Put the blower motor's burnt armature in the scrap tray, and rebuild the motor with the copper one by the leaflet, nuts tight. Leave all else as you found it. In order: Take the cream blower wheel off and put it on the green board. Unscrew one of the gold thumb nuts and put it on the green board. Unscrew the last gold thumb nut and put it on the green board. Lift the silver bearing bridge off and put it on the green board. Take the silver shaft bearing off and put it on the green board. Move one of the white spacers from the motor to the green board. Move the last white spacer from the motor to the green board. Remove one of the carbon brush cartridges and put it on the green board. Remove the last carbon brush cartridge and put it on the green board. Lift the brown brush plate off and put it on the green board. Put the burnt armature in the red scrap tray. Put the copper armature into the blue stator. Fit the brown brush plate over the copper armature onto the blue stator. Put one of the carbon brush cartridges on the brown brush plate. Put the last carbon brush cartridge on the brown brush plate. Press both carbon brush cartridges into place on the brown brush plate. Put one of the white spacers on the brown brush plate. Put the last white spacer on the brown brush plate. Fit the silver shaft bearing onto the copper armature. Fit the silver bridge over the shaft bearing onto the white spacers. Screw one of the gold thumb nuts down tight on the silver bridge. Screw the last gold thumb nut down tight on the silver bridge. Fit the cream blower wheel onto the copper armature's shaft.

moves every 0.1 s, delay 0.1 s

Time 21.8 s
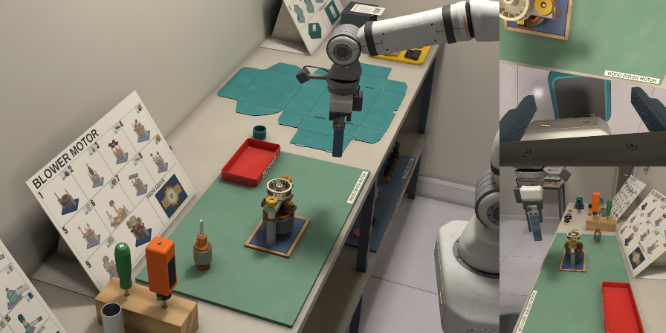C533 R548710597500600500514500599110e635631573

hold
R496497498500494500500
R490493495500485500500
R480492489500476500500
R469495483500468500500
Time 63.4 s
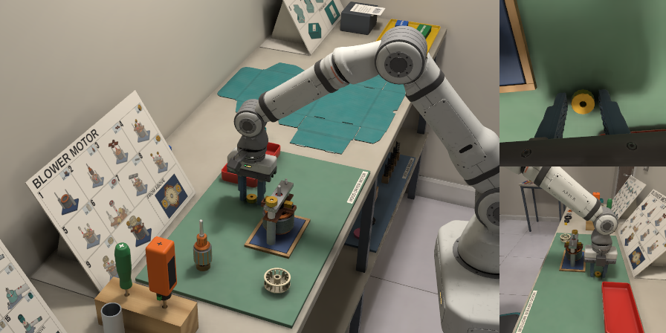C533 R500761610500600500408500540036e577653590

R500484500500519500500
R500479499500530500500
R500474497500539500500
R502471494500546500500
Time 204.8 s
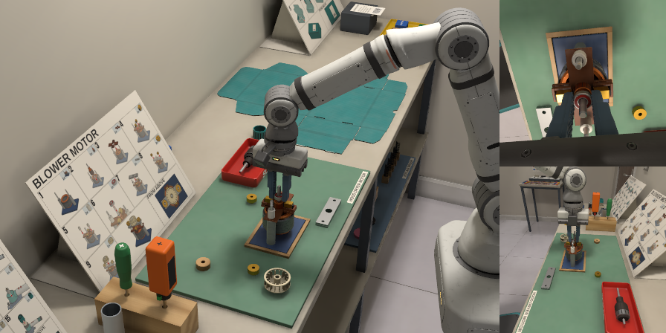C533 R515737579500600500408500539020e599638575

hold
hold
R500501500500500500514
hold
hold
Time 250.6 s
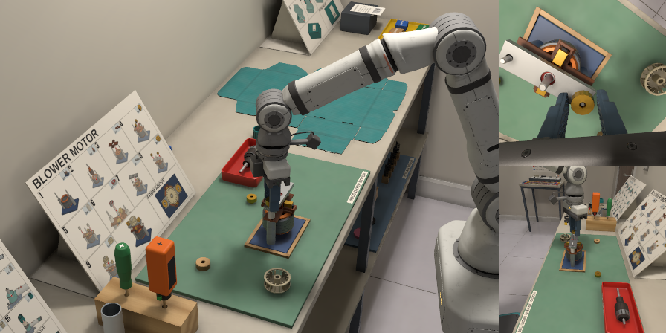C533 R511734569500600500524500403036e597639571

hold
R500496500
R500491500
R500487500500495500500
R500486500500487500500
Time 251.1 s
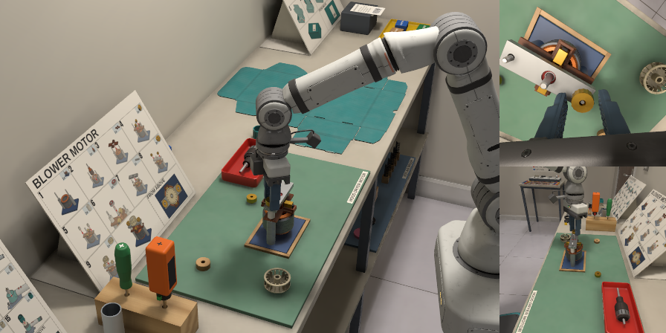C533 R511731569500600500524500403036e598639571

R499487504500477500500
R497487510501467500500
R496490517501458500500
R494494522500452500500
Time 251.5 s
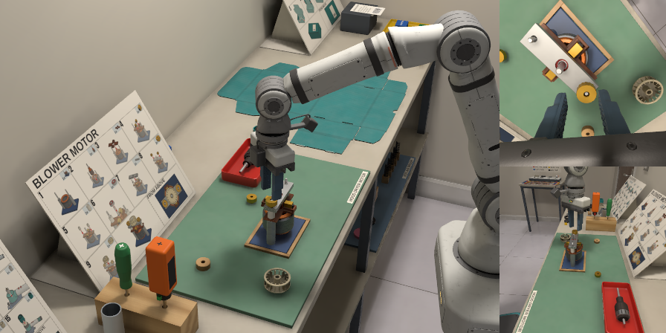C533 R510726572500600500560500420036e599639573

R494499525500449499500
R493502526500448499500
R493503526500448500500
R494505526500448500500
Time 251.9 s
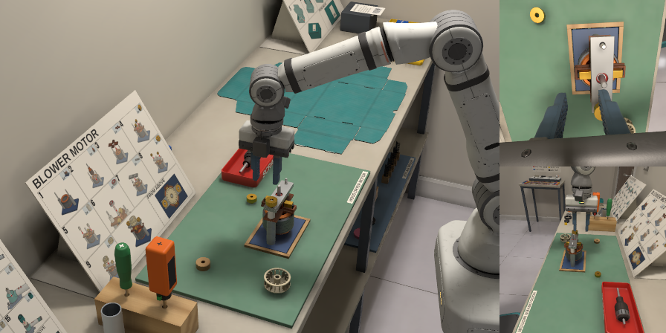C533 R507725582500600500599500484036e595640576

R494506525500448500500
R494508524500448500500
R494511524500448500500
R494512523501448500500
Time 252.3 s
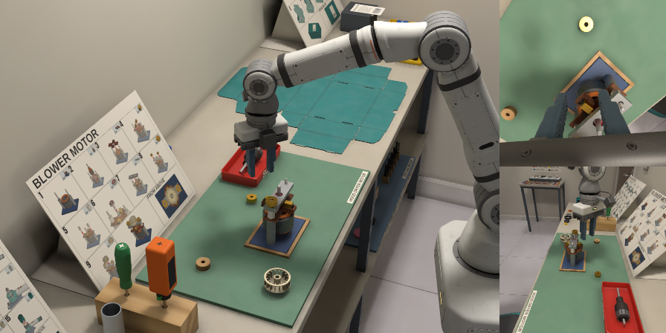C533 R504729593500600499582500558036e591642580

R494513523501448500500
R495515521500448500500
R495517520500448500500
R496519517500448500500
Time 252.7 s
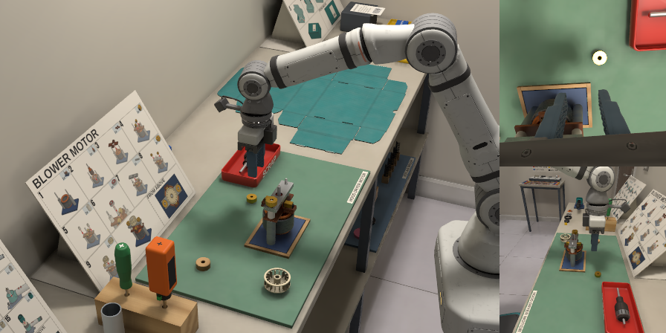C533 R502735603500600500517500598036e587646584

R497521515500448500500
R497523513500448500500
R497523510500450500500
R498523506500454501500
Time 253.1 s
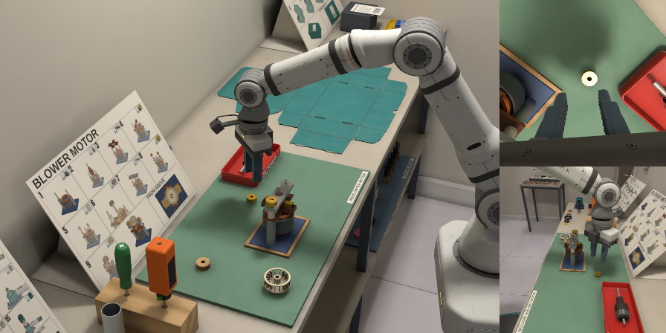C533 R500744609501600500443501582036e582649588

R500520503501461501500
R500515502501470500500
R499508501500481500500
R500504500500492500500
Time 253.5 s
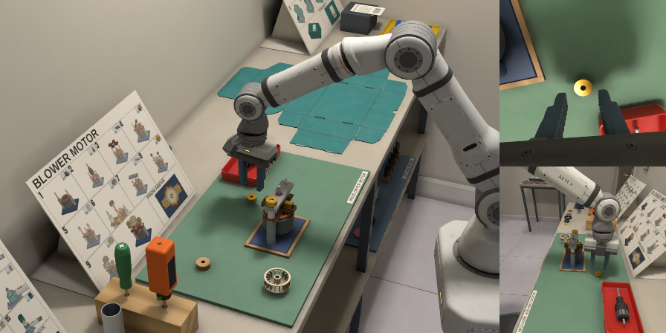C533 R500752610500600500411500546036e580651589

hold
hold
hold
R500505500
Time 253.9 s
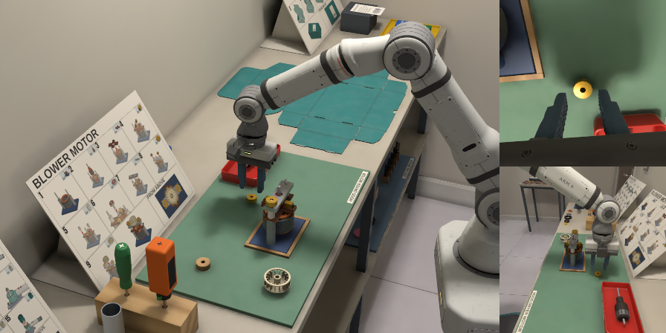C533 R500753610500600500408500539036e579651589

R500511500
R500517500
R500519500
R500515500
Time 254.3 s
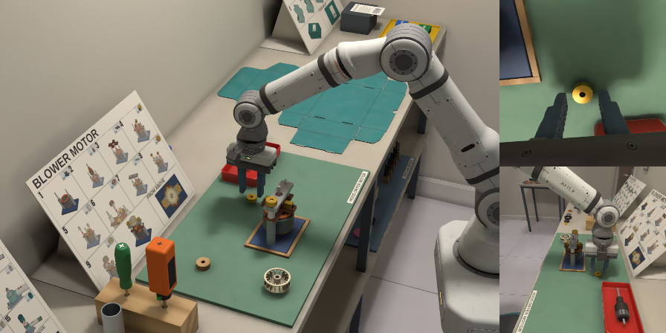C533 R500758610500600500408500539036e577653589

R500510500
hold
R500501499
R501500499500500500464
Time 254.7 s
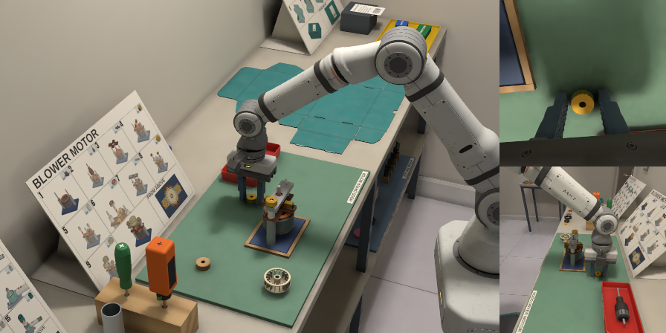C533 R499762610500600500408500539036e576654590

hold
hold
hold
hold
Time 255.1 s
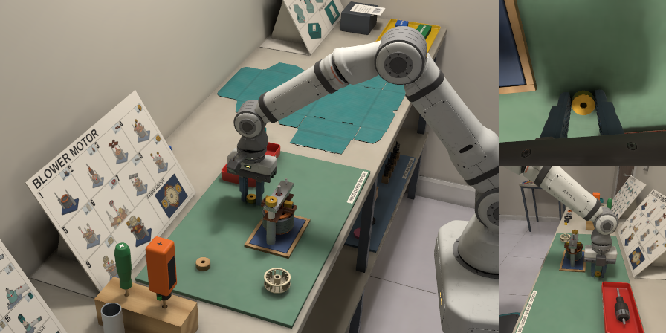C533 R500762610500600500408500539024e576654590

hold
hold
hold
R500492500500497500500
R500483500500493500500
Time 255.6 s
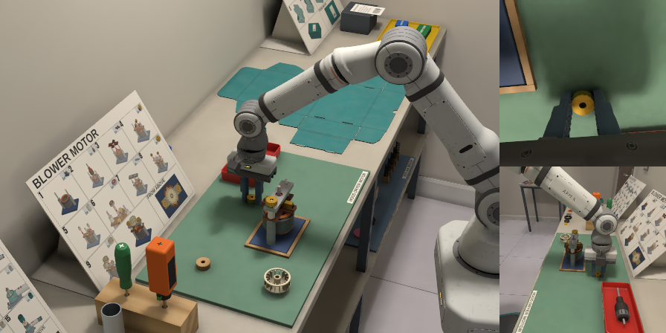C533 R500762610500600500408500539024e576654590

R500474500500485500500
R501468500500477500500
R505459495500469500500
R510453489500462500500
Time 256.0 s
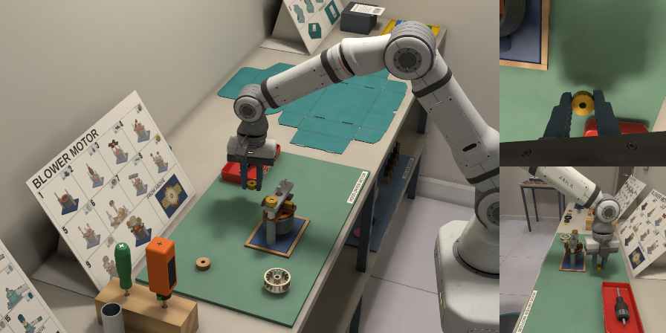C533 R500750610500600500401500513024e580651588

R517452481500458500500
R523456476500457500500
R528459471500456499500
R529464469500456499500
